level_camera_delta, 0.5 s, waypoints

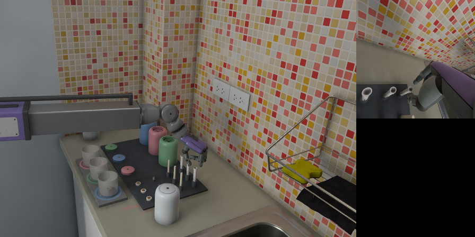R 95 635 1048, 0 100 1, 99 0 -10, 10, tips 15 27 122, 15 68 123, 6 37 87, -8 31 78, -18 32 71. Base. Camera 746, 2 40 92, 100 -5 0

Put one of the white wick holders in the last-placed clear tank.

R500528499499499499495t500504500i500498500r500500499l500500500 B500500500
